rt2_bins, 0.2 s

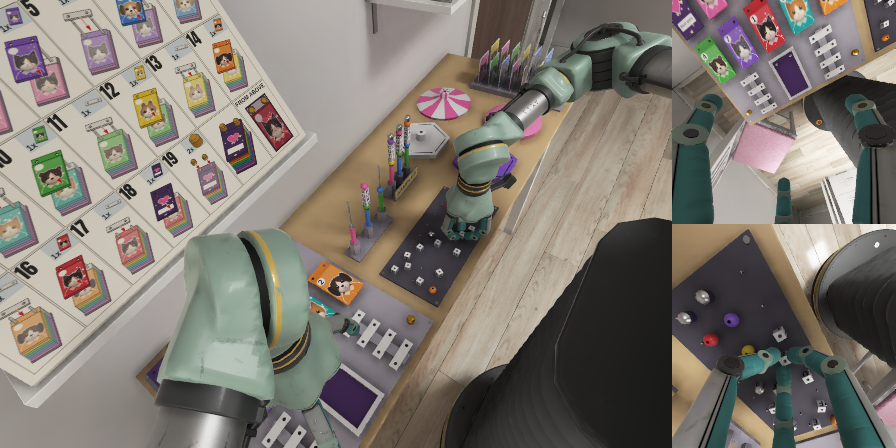R 417 -188 22, 0 0 -100, -50 87 0, 10, tips 0 -13 147, 11 6 147, -12 7 147. L 421 269 257, 0 0 -100, 0 -100 0, 142, tips 0 82 147, 71 -41 147, -71 -41 147. Camera 282 303 699, 45 -42 -79, -79 -59 -14

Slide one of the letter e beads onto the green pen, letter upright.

0 136 130 154 128 128 128 255 128 127 128 130 130 129 126 129 129 128 128 128 128 128 128 0 128 128 128 128 128 128 128 128 128
